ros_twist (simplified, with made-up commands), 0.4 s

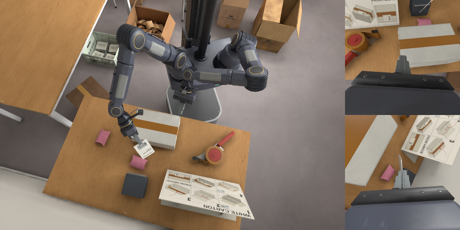R 460 -473 213, 60 27 -75, 72 22 66, 0. L 335 -227 177, 60 -36 -72, -56 -82 -6, 0. Base. Camera 721 -351 1226, -34 7 -94, 22 98 -1

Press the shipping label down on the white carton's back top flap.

right_twist: {linear: {x: -0.131, y: 0.050, z: 0.011}, angular: {x: 0.19, y: -0.16, z: 0.72}}
right_gripper: {position: 0.000}
left_twist: {linear: {x: -0.016, y: -0.040, z: 0.005}, angular: {x: -0.10, y: 0.03, z: 0.06}}
left_gripper: {position: 0.000}
cmd_vel: {linear: {x: 0.000, y: 0.000}, angular: {z: 0.000}}
